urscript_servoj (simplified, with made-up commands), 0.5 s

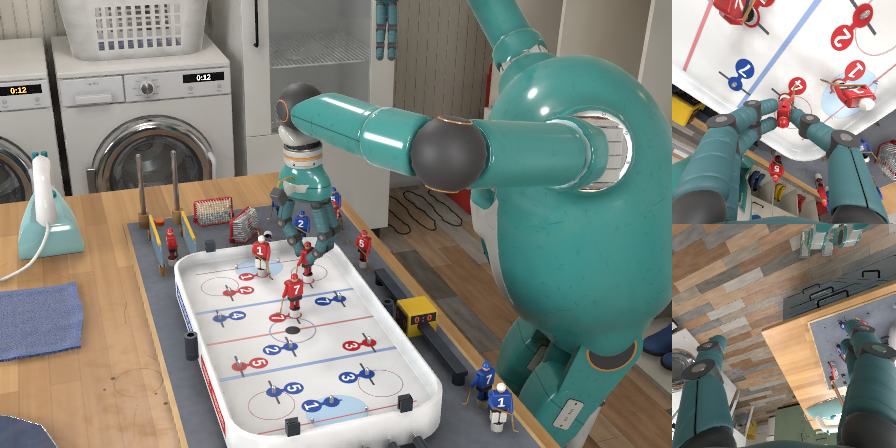R joints -21 123 72 108 -50 107 138, 310 -310 313, 1 0 -100, 0 100 0, 126, tips 0 -75 146, 12 74 147, -12 74 147. L joints 104 69 -81 104 -76 88 23, 460 215 107, -3 3 -100, 82 -56 -4, 11, tips 0 14 145, 12 -14 147, -12 -15 146. Torso joints 466. Base. Camera 441 1407 718, -2 -90 -43, -100 2 1
right: servoj([-0.3678, 2.1509, 1.2528, 1.8833, -0.8738, 1.8703, 2.4020])
right: rq_move(0)
right: set_thumb([0.000, -0.075, 0.146])
right: set_index([0.012, 0.074, 0.147])
right: set_middle([-0.012, 0.074, 0.147])
left: servoj([1.8082, 1.2004, -1.4066, 1.8159, -1.3328, 1.5425, 0.3936])
left: rq_move(232)
left: set_thumb([0.000, 0.014, 0.145])
left: set_index([0.012, -0.014, 0.147])
left: set_middle([-0.012, -0.015, 0.146])
set_torso([0.466])
set_base([0.000, 0.000, 0.0000])

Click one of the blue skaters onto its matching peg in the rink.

right: servoj([-0.3697, 2.1509, 1.2515, 1.8830, -0.8747, 1.8692, 2.4004])
left: servoj([1.8642, 1.1824, -1.3749, 1.7919, -1.2888, 1.6103, 0.3806])
left: rq_move(200)
left: set_thumb([0.000, 0.023, 0.145])
left: set_index([0.012, -0.023, 0.147])
left: set_middle([-0.012, -0.023, 0.146])
